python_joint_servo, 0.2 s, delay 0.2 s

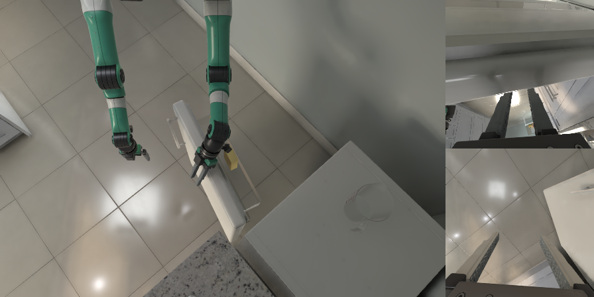R joints -7 42 13 0 -55 7, 398 -152 619, 0 0 -100, 0 100 0, 80. L joints 2 31 75 -157 77 121, 533 130 820, 48 -36 -80, 79 58 20, 29. Torso joints 231. Base. Camera 835 247 2056, -33 -1 -95, -3 100 0
right.servo_j([-0.119, 0.735, 0.225, 0.000, -0.960, 0.119])
right.gripper.move(0.080)
left.servo_j([0.042, 0.532, 1.318, -2.746, 1.349, 2.116])
left.gripper.move(0.029)
torso.move(0.231)
base.move(0.000, 0.000, 0.000)

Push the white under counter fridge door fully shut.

left.gripper.move(0.024)
